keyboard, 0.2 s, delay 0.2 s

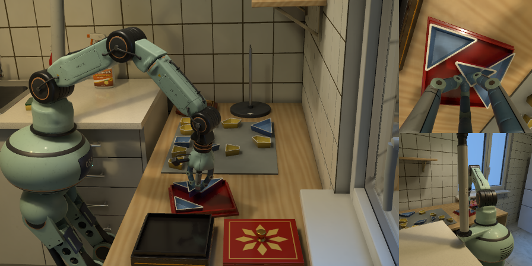R -36 811 1481, -13 98 12, 13 -10 99, 0, tips 0 -6 146, 8 5 147, -6 2 146. Base. Camera 876, -1 38 92, 100 4 0

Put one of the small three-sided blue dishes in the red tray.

> f5 z27
